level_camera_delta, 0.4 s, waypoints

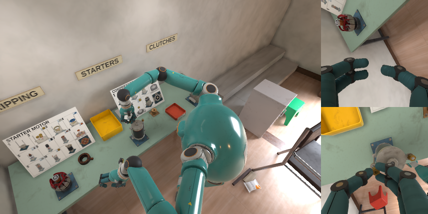R -204 854 666, 0 100 0, 90 0 44, 3, tips 0 -11 145, 12 9 147, -12 9 147. L -253 845 268, -60 79 -9, 80 60 0, 20, tips 0 19 130, 12 -18 131, -12 -18 131. Base. Camera 1087, 0 73 68, 100 0 0

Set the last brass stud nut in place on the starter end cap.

R500524484499492499497t500508497i500494498m500495498 L500500500501500500500t500500500i500499500m500500500 B500500500
